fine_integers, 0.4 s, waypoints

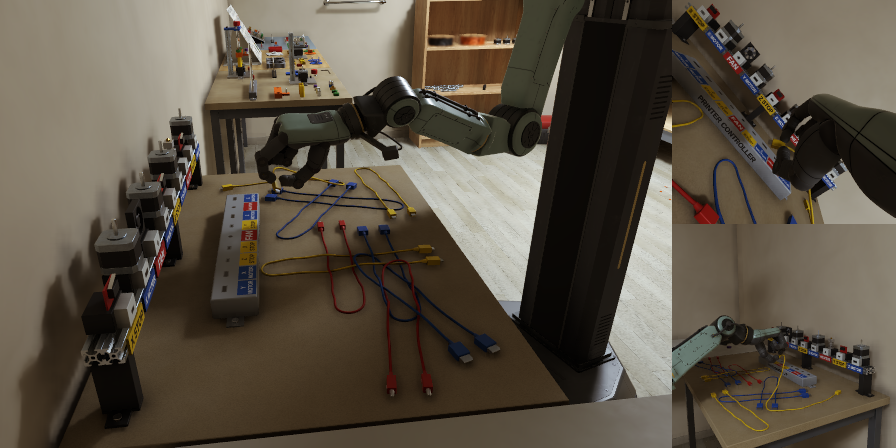R 720 24 92, 50 -28 -82, 86 0 52, 0, tips 23 42 129, 28 68 131, 8 54 76, -14 52 67. Base. Camera 979 885 434, -37 -82 -43, -91 41 -1
71993,2382,9169,18709,17348,2461,0,2291,4246,12858,2766,6823,13121,798,5396,7594,-1351,5152,6693,0,0,0

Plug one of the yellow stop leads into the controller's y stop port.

74344,3067,9289,13998,19123,1360,0,2616,5825,12085,2750,5197,12120,799,5398,7540,-1346,5067,6740,1,0,0
